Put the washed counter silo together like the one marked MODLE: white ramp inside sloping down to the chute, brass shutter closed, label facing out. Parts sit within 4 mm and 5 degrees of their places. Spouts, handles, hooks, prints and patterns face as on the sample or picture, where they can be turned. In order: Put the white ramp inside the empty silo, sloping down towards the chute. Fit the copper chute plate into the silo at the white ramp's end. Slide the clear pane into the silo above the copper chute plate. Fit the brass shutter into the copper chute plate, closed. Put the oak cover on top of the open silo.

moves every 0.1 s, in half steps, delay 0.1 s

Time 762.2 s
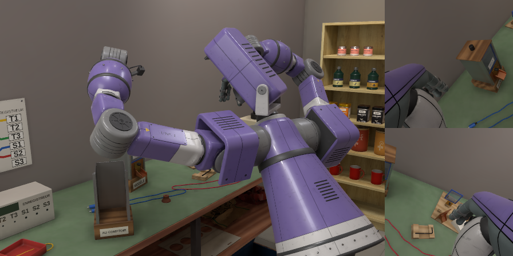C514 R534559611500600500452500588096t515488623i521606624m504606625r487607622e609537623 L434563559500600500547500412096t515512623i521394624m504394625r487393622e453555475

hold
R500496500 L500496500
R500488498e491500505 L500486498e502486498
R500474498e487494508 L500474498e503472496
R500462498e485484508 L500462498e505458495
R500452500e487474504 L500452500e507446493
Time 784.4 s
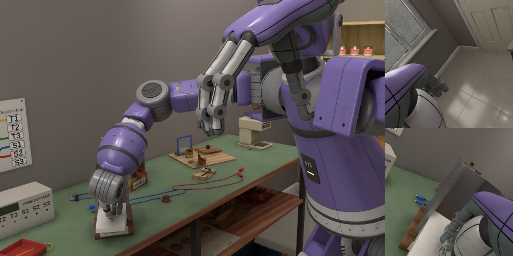C514 R438624512495594533490466594001t515538624i521557626m504551624r488549622e473544524 L518519352500600500594500535096t515512623i521394624m504394625r487393622e608502364

R500498512
R502500511500496500500
R502500512502496500500
R500500510502496500500e499490504
R499498506
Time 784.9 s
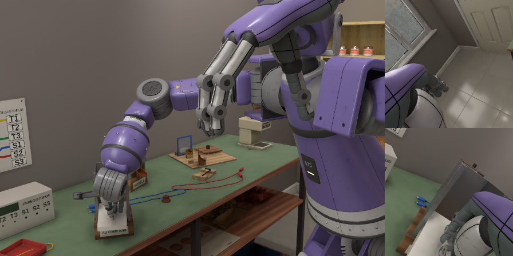C514 R438624515494594533487466593001t515538624i521557626m504551624r488549622e473543527 L518519352500600500594500535096t515512623i521394624m504394625r487393622e608502364

hold
R502498500
hold
R501500506
R497500528500494500500i499486494m501495497
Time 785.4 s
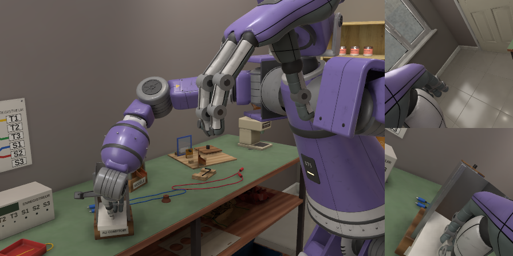C514 R438624516494594533486466593001t515538624i521557626m504551624r488549622e473542527 L518519352500600500594500535096t515512623i521394624m504394625r487393622e608502364

R495502552500490500500
R491502563500490502500
R490502557e510504552
R491502543502496500500e509508542
R493502529
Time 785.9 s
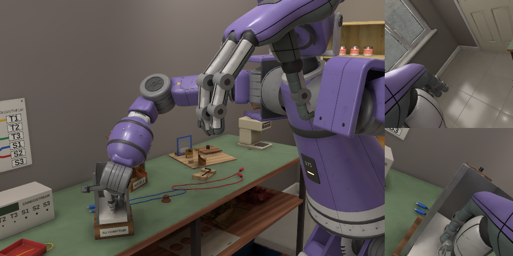C514 R436624529491594533481466592001t516538624i521557626m505551624r488549622e474541538 L518519352500600500594500535096t515512623i521394624m504394625r487393622e608502364

R494504523
R494504521e507508519
R497506516e507514517
R498504510e506512513
R499502504e503506507
